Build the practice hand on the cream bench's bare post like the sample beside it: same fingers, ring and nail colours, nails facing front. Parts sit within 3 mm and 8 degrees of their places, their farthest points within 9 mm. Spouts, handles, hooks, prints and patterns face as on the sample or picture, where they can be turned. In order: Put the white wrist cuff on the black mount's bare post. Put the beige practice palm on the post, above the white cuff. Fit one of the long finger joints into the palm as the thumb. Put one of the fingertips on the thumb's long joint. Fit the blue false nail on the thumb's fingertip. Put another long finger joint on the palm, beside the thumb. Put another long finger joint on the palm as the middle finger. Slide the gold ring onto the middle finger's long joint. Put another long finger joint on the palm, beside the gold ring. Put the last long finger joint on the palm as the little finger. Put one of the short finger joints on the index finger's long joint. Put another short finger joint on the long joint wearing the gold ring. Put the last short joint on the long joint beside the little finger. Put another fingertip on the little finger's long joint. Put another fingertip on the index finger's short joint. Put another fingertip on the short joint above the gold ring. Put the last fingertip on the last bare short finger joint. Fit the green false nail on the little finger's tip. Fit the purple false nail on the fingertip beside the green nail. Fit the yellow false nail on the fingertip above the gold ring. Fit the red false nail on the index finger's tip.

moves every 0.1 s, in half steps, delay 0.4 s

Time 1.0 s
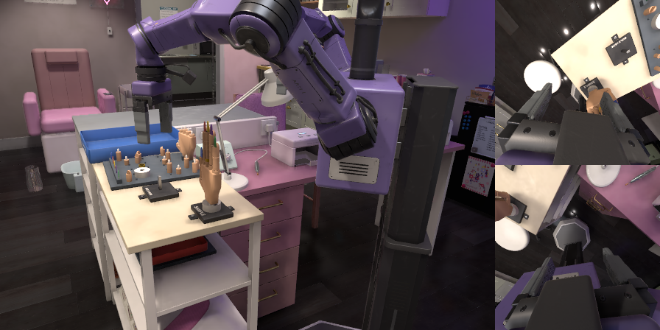C520 R530541532500600500529500596094e575496602 L446558460500600500529500596094e506493402

hold
B500500502
B500500507
B500500515
B500500523
L500500497 B500500531
B500500538
B500500545
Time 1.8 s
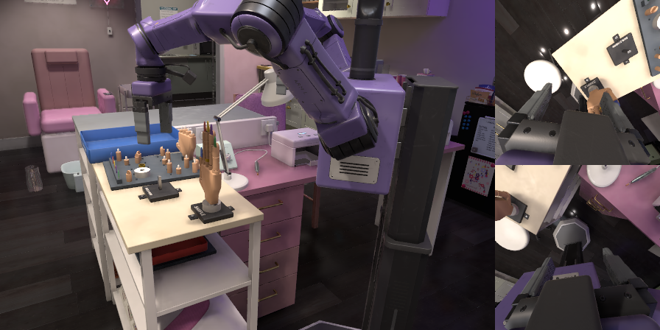C520 R529541531500600500528500596094e574496602 L447558459500600500528500596094e507493402

L501500499 B500500551
R500500497 L501500499 B500500556
B500500562
B500500567
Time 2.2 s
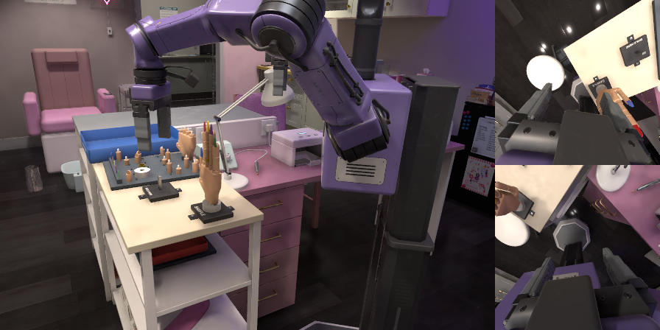C520 R525541525500600500518500598094e564496600 L450558445500600500518500598094e514493395

L501500499 B500500572
L501500499 B500500576
B500500579
L501500499 B500500581
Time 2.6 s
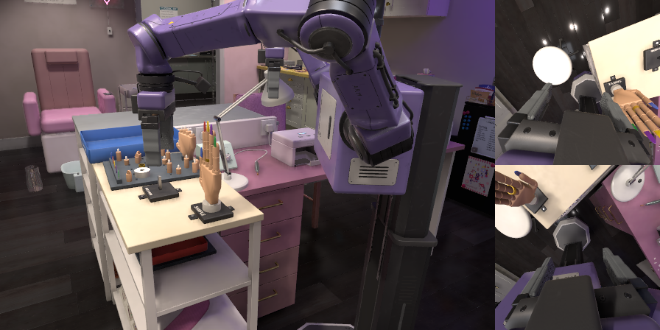C520 R518541514500600500501500600094e545496595 L459558423500600500501500600094e530493385

B500500583
B500500586
B500500587
B500500586
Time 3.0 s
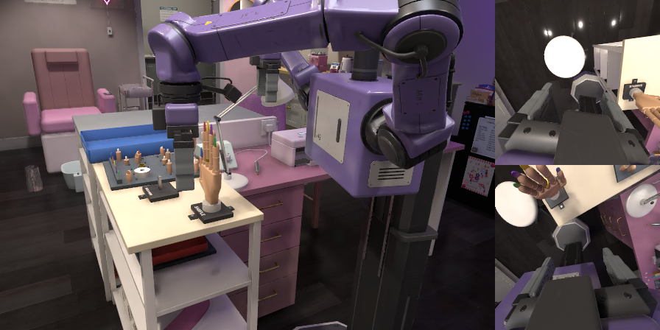C520 R513541498500600500478500598094e521496583 L476558395500600500478500598094e553493375

B500500585
B500500584
B500500582
B500500579
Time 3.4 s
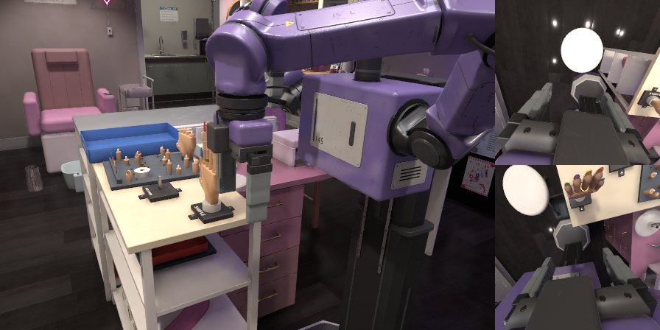C520 R512541480500600500454500589094e498496564 L501558371500600500455500589094e581493370

B500500575
B500500571
B500500567
B500500562
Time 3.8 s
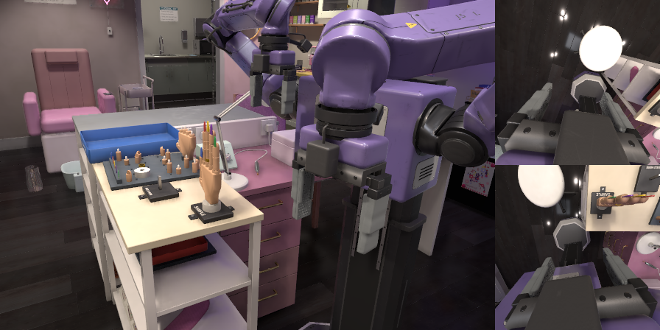C520 R515541462500600500434500575094e481496540 L532558354500600500434500575094e609493373

B500500556
B500500550
B500500544
R499500501 L499498501 B500500537
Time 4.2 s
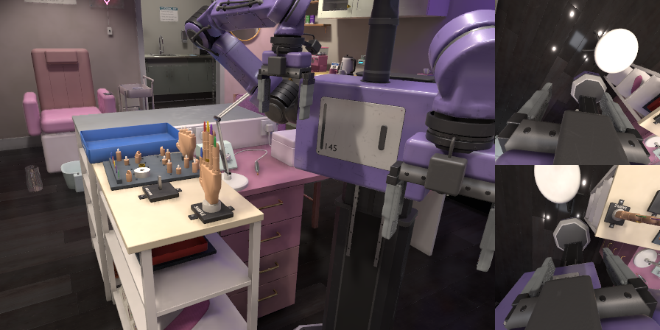C520 R521541448500600500420500560094e472496517 L560558345500600500420500560094e632493380

B500500530
L497498500 B500500522
L497500500 B500500514
R499500501 L496500502 B500500507
